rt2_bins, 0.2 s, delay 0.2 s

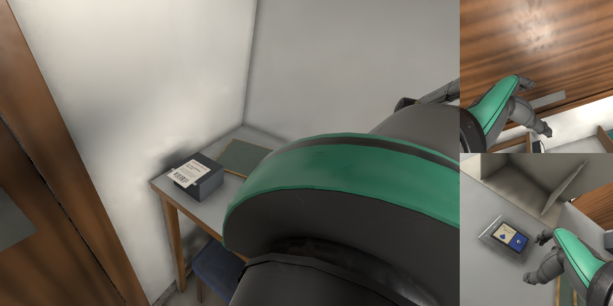R -129 -664 982, -12 -22 -97, 14 96 -23, 75, tips 15 2 124, 23 91 125, 6 92 125, -10 40 66, -21 40 59. L 346 220 1103, 21 -91 36, -98 -19 8, 96, tips 15 12 123, 21 -106 124, 4 -106 125, -13 -107 122, -28 -104 102. Base. Head -60 33. Camera 84 -77 1351, 37 -73 -58, -86 -50 8

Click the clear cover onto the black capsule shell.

0 172 130 128 126 125 162 66 128 128 128 128 128 128 128 128 128 129 128 129 128 128 128 128 128 128 128 128 128 0 128 128 128 128 128 128 128 128 128 128 128 128 128 128 128 128 128 128 128 128
